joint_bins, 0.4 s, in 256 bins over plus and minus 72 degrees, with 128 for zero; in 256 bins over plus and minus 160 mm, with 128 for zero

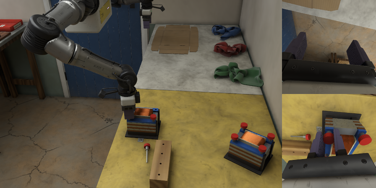R joints 45 97 -82 116 77 -55 11, 287 -529 109, 0 0 -100, -24 97 0, 23. L joints -19 62 8 144 64 -104 44, 263 364 179, 0 0 -100, 0 -100 0, 94. Torso joints 403. Base. Camera 488 -1437 793, -13 83 -54, 99 13 -4

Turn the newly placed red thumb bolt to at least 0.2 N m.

126 128 129 128 128 128 212 0 128 128 128 128 128 128 128 255 128 128 128 128
